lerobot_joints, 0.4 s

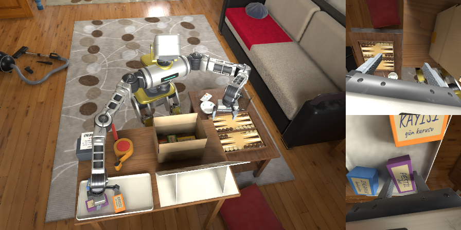R joints 87 54 -104 33 -89 77 77, 490 -619 29, -3 -21 -98, 99 -11 0, 50. L joints 91 43 -75 103 94 -105 30, 434 178 176, 0 0 -100, -51 -86 0, 109. Torso joints 305. Base. Camera 1025 -552 1215, -54 35 -76, 50 86 4
{"right_j1.pos": 86.6, "right_j2.pos": 54.2, "right_j3.pos": -103.7, "right_j4.pos": 33.5, "right_j5.pos": -89.4, "right_j6.pos": 76.5, "right_j7.pos": 77.2, "right_grip.pos": 45, "left_j1.pos": 90.9, "left_j2.pos": 42.9, "left_j3.pos": -74.7, "left_j4.pos": 103.0, "left_j5.pos": 94.3, "left_j6.pos": -105.2, "left_j7.pos": 29.9, "left_grip.pos": 99, "t1.pos": 304.7, "forward.pos": 0.0, "left.pos": 0.0, "turn_left.pos": 0.0}

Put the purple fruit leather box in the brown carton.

{"right_j1.pos": 93.3, "right_j2.pos": 57.5, "right_j3.pos": -103.9, "right_j4.pos": 40.5, "right_j5.pos": -92.0, "right_j6.pos": 81.8, "right_j7.pos": 79.1, "right_grip.pos": 41, "left_j1.pos": 90.9, "left_j2.pos": 43.0, "left_j3.pos": -74.7, "left_j4.pos": 103.0, "left_j5.pos": 94.3, "left_j6.pos": -105.2, "left_j7.pos": 29.9, "left_grip.pos": 99, "t1.pos": 304.8, "forward.pos": 0.0, "left.pos": 0.1, "turn_left.pos": 0.0}
